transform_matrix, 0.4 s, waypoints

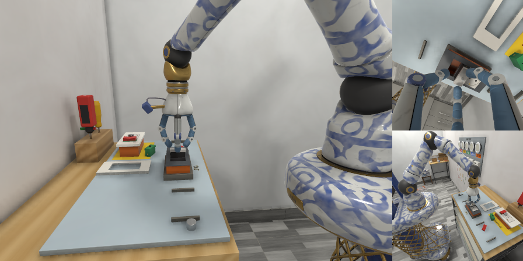R 478 -165 101, 1 1 -100, -3 -100 -1, 38, tips 0 -26 146, 23 13 146, -24 14 146. Base. Camera 495 409 302, -12 -96 -27, -99 12 1
matrix: 0.999 -0.031 0.012 0.478 -0.031 -0.999 0.006 -0.165 0.012 -0.006 -1.000 0.101; gripper: 0.038; thumb: 0.000 -0.026 0.146; index: 0.023 0.013 0.146; middle: -0.024 0.014 0.146
base: 0.000 0.000 0.000

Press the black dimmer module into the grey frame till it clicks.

matrix: 1.000 -0.018 0.002 0.477 -0.018 -0.996 0.082 -0.163 0.001 -0.082 -0.997 0.099; gripper: 0.022; thumb: 0.000 -0.022 0.145; index: 0.017 0.010 0.144; middle: -0.017 0.010 0.144
